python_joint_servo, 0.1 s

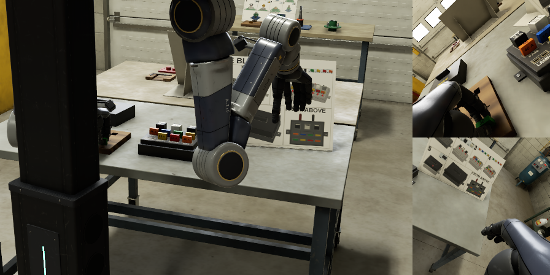R joints 95 14 -60 136 32 -106 -13, 334 -308 263, 0 0 -100, 100 0 0, 96, tips 15 -12 123, 21 106 124, 4 106 125, -13 107 122, -28 104 102. L joints 11 -7 10 93 14 -40 -18, 460 313 41, 19 3 -98, -97 -16 -19, 5, tips 15 -36 124, 24 -56 125, 6 -56 125, -10 -40 65, -21 -39 59. Torso joints 747. Base. Camera -966 -728 680, 85 41 -34, 44 -90 3
right.servo_j([1.662, 0.241, -1.050, 2.382, 0.559, -1.854, -0.223])
right.gripper.move(0.096)
right.move_thumb(0.015, -0.012, 0.123)
right.move_index(0.021, 0.106, 0.124)
right.move_middle(0.004, 0.106, 0.125)
right.move_ring(-0.013, 0.107, 0.122)
right.move_little(-0.028, 0.104, 0.102)
left.servo_j([0.194, -0.122, 0.168, 1.629, 0.247, -0.691, -0.307])
left.gripper.move(0.005)
left.move_thumb(0.015, -0.036, 0.124)
left.move_index(0.024, -0.056, 0.125)
left.move_middle(0.006, -0.056, 0.125)
left.move_ring(-0.010, -0.040, 0.065)
left.move_little(-0.021, -0.039, 0.059)
torso.move(0.747)
base.move(0.000, 0.000, 0.000)

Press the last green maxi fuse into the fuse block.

left.servo_j([0.196, -0.121, 0.168, 1.681, 0.234, -0.742, -0.289])
left.gripper.move(0.000)
left.move_thumb(0.017, -0.052, 0.119)
left.move_index(0.022, -0.048, 0.122)
left.move_middle(0.006, -0.049, 0.122)
left.move_ring(-0.010, -0.040, 0.062)
left.move_little(-0.020, -0.039, 0.056)
